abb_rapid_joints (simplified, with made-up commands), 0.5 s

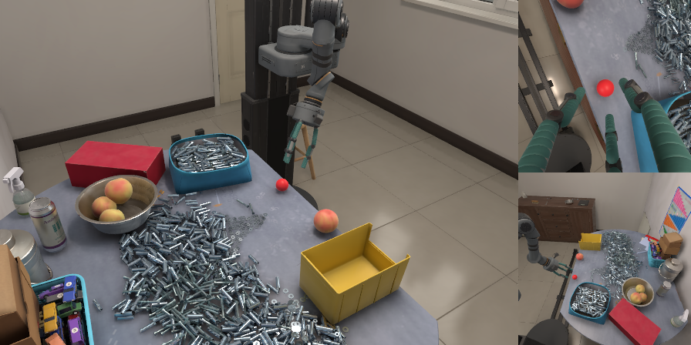R joints -27 73 59 139 29 -58 113, 425 -239 106, 23 -50 -84, 35 -76 55, 69. Torso joints 839. Base. Camera 1375 -950 866, -70 43 -57, 51 86 1
MoveAbsJ [-27.2,73.4,58.6,138.7,29.0,-58.3,113.0], v10, fine, tool0;
g_MoveTo 68.7;
Set_torso [838.9];
Set_base [0.0,0.0,0.0];

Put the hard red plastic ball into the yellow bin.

MoveAbsJ [-36.2,79.3,65.2,132.4,37.4,-63.5,116.8], v80, fine, tool0;
g_MoveTo 65.7;
Set_torso [841.6];
Set_base [0.0,0.1,0.0];
